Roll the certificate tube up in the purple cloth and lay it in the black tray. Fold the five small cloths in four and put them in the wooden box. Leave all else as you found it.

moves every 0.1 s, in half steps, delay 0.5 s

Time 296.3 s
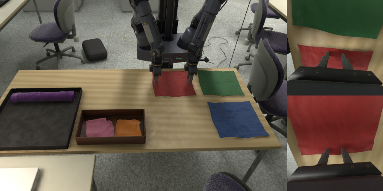C542 R521728537500600500506500400040e493598553 L576728541500600500506500400040e596596560

hold
R500502500500500500490 L499504502500500500490
hold
hold
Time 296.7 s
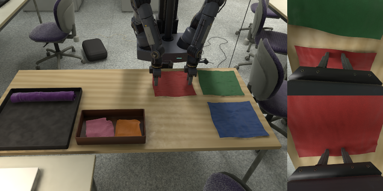C542 R520731538500600500506500400040e495599551 L576730541500600500506500400040e594598558

hold
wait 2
R501502503500500500491 L501504503500498500490
L501504503500498500490
hold
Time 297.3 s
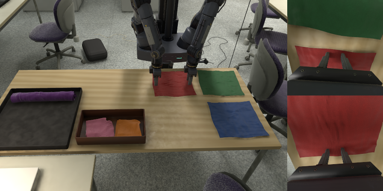C542 R521731537499600500506500400030e495599551 L575731541500600500506500400031e594598558

hold
R499502502500500500491 L501504503500500500492
hold
hold
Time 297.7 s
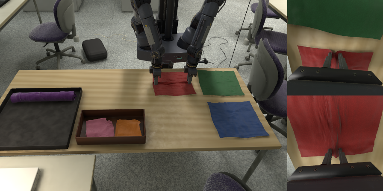C542 R521731537499600500506500400022e495599551 L575731541500600500507500400021e594598558

hold
R499502502500500500494 L501504503500500500493
R499502502500500500494 L501504503500500500493
R499502502500500500495
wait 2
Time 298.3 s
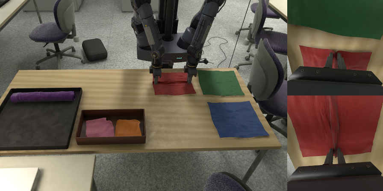C542 R521731537499600500506500400013e495599551 L575731541500600500507500400013e594598558

hold
hold
hold
hold
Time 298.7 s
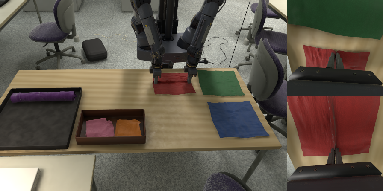C542 R521731537500600500506500400002e495599551 L575731541500600500507500400004e594598558

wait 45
L501502503
R499500504 L501500503
R499498504 L501498503500500500495
hold
hold
hold
hold
hold
hold
R500484500 L500486500
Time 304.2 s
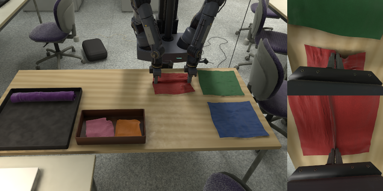C542 R521730538500600500506500400002e495599552 L575730541500600500507500400002e594598558

R502468501 L499470502502500501500
R501454503 L499454502
R499446502 L499446502
R499440502503500499500 L499440502
R499442502 L501440503
R500442500 L500440500502500501500
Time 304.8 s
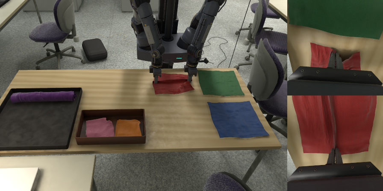C542 R521728537500600500506500400002e494599552 L575729541500600500507500400002e595597559

R501442503502500501500 L499444502
R501444504506500502500 L501444504506500500500
R500448508508500500500 L500448508509502499500
R498456512513502500500 L501456511515502500500
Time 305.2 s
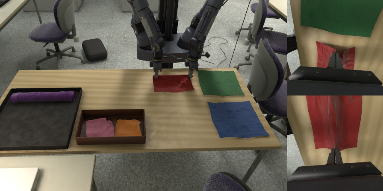C542 R521719538500600501507501400002e487593559 L575719541500600500507500400002e602591567

R498460518518502502500 L500460515518502502500
R499466523522502503500 L500466519523502501500
R501468523523502501500 L500468521523502501500
R500476519518500502500 L499476516516502501500
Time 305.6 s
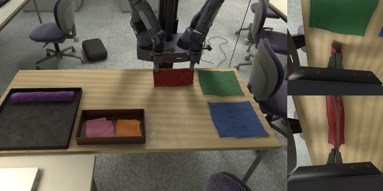C542 R521705538500600504507504400002e481588568 L575705542500600503507503400002e608586576

R500484513513500500500 L501484511513500500500
R500492508 L500492506
R499496504502500501500
L499498502
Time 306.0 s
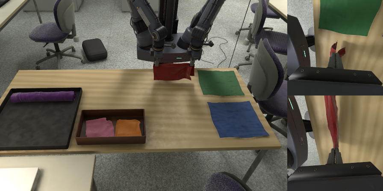C542 R521697542499599517505517402002e478587571 L575697545499599517505517402002e612585579

hold
hold
hold
hold
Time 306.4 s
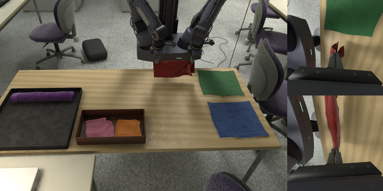C542 R521694544499597524505524403002e477587571 L575694546499597525505525403002e612586578

hold
hold
hold
hold
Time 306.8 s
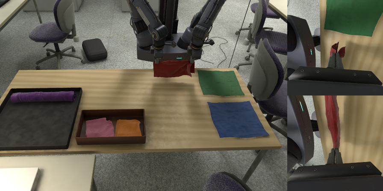C542 R521694544499597524505525403002e477587571 L575694546499597525505525403002e612586578

hold
hold
hold
hold
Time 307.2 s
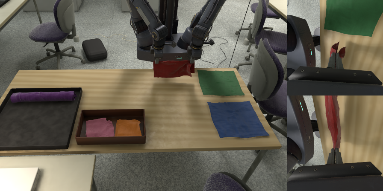C542 R521694544499597524505524403002e477587571 L575694546499597524505524403002e612586578

hold
B500498500
B500490500
B500478500
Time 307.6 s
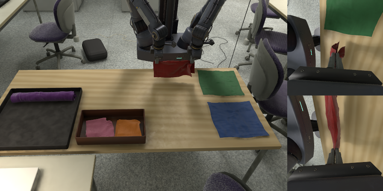C542 R521694544499597524505524403002e477587571 L575694546499597524505524403002e612586578

B500465500
B500454499
B500446499
B501439499
B501434499
B500432499
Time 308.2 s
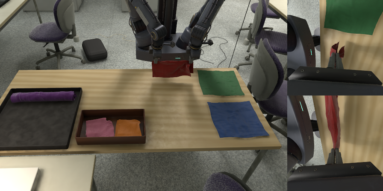C542 R517694544498597524505524403002e473587570 L572694546498597524505525403002e608586578

B500434499
B500436499
B501443499
B500450499
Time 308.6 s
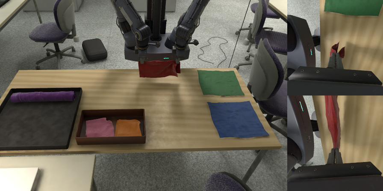C542 R495694543499597524505524403002e451587569 L549694545499597524505524403002e587586577

B500461500
B500470500
B500484500
hold
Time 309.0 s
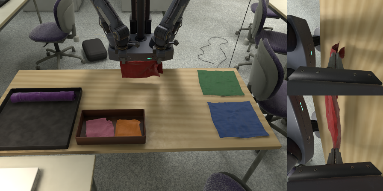C542 R470694541499597524505524403002e423587568 L524694544499597524504524403002e559586575

hold
hold
hold
hold
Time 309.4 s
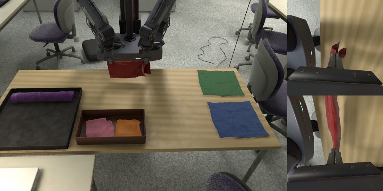C542 R448694540499597524504524403002e406587567 L503694543499597524504524403002e541586574

hold
hold
hold
hold
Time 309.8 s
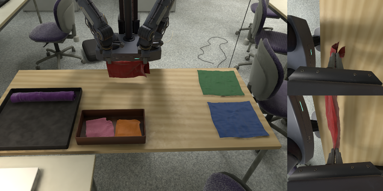C542 R448694540499597524504524403002e404587567 L502694543499597524504524403002e540586574

R501510496 L503510497
R504520489 L505520491
R507528479 L507528479
R507528471502500501500 L507528471502500501500
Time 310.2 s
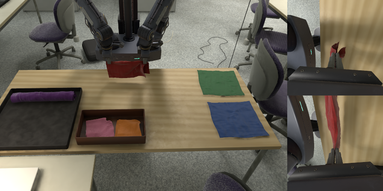C542 R447694540499597524504524403002e404587567 L502694543499597524504524403002e539586574

R503524463 L505524464
R501518456503500499500 L503518457502500501500
R501514456 L502514454503500499500
R502514454502500501500 L502514453503500499500
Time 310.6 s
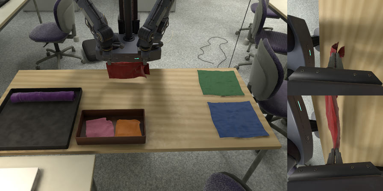C542 R448696539499597525504525403002e405588565 L503696542499597525504525403002e539587572

R502514454504500501500 L502514454504500501500
R502514453504500499500 L502514454504500501500
R502514454504500499500 L502514454504500499500
R502514454504500501500 L502514454504500499500
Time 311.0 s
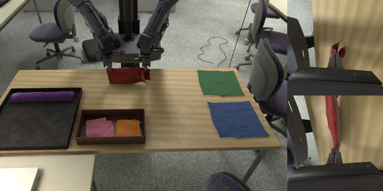C542 R449702531499596526504526404002e407593557 L504702534499597526504526404002e538591565

R501514456504500501500 L502514454504500499500
R502514454506500502500 L502516454504500499500
R501520458506500500500 L502520459506500500500
R502526461506500500500 L503524463506500502500
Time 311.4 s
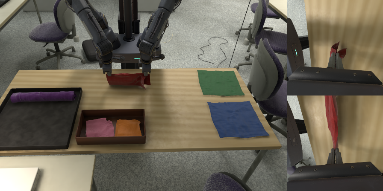C542 R449705521499596529504529404002e409599550 L504705524498596529504529404002e536597557

R501530465506500500500 L503528465506500500500
R502530467508500500500 L500532466506500500500
R500532466508500500500 L500534466508500500500
R500534466506500500500 L503534465508500500500
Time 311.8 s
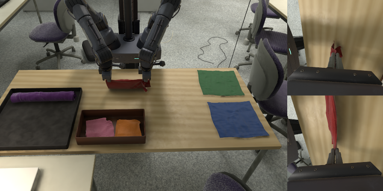C542 R450708513499595532504532405002e412606543 L504708515499595532504532405002e534604549

R502536467506500500500 L502534467506500500500
R502534467 L501534469504500499500
R502534467504500501500 L502534467504500499500
R499534468504500501500 L501534469504500501500
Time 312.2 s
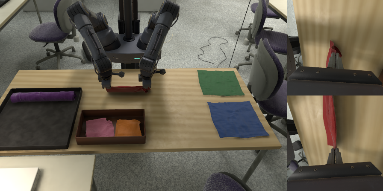C542 R450714503499593538504538408002e415616535 L505714505499593537504538407002e532614541

R501526477504500501500 L501526477504500501500
R500516485502500501500 L500516485
R500506494 L500506494
R499502497 L501502498
